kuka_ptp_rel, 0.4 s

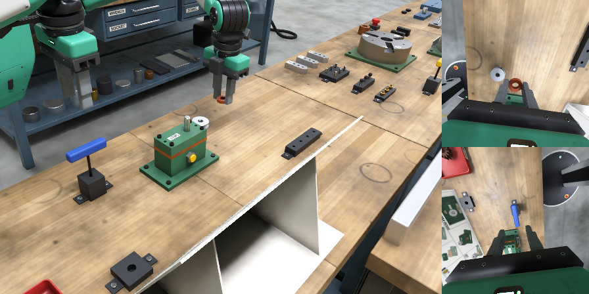R joints 108 25 -80 104 -70 100 6, 495 -37 237, 1 3 -100, -97 23 0, 45. L joints 118 51 -118 96 106 -83 -64, 609 331 109, 0 0 -100, 97 -23 0, 29. Torso joints 534. Camera 984 -468 580, -34 74 -58, 88 46 7

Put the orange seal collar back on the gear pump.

L: PTP_REL {A1 1.01, A2 -8.84, A3 2.91, A4 -0.90, A5 3.98, A6 -0.84, A7 7.45}
L: GRIP(0.1)
